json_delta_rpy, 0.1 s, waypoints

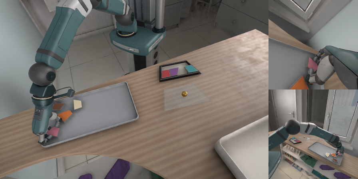R 762 178 9, 3 -7 -100, 95 32 1, 17, tips 17 24 106, 18 69 108, 6 44 68. Base. Camera 735 601 530, -46 -42 -78, -58 81 -9

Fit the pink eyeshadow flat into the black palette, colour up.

{"arm": {"position": {"x": 2.7, "y": 2.6, "z": -1.0}, "rotation": {"roll": 15.0, "pitch": 5.0, "yaw": -20.4}, "grip": 0.16, "thumb": {"thumb_x": 0.1, "thumb_y": 0.8, "thumb_z": -0.4}, "index": {"index_x": 0.5, "index_y": -3.3, "index_z": -0.9}, "middle": {"middle_x": 0.0, "middle_y": 0.0, "middle_z": -0.1}}, "base": {"forward": 0.1, "left": 0.0, "turn_left": 0.0}}
